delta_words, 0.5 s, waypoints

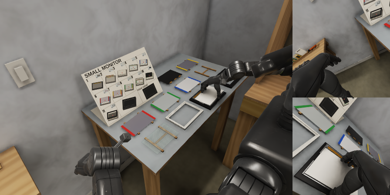R 335 674 859, 2 100 3, -73 -1 68, 87, tips 15 -3 125, 21 97 125, 4 101 125, -12 94 121, -28 95 107. L -212 602 341, 0 100 1, 82 0 -58, 96, tips 15 12 123, 21 -106 124, 4 -106 125, -13 -107 122, -28 -104 102. Base. Camera 706, -4 62 79, 100 7 0

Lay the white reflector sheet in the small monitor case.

R left 1 tipaway 0 open 3t500499500i500502500m500502500r500502500l500501499 L right 0 tipaway 0t500500500i500500500m500500500r500500500 B500500500
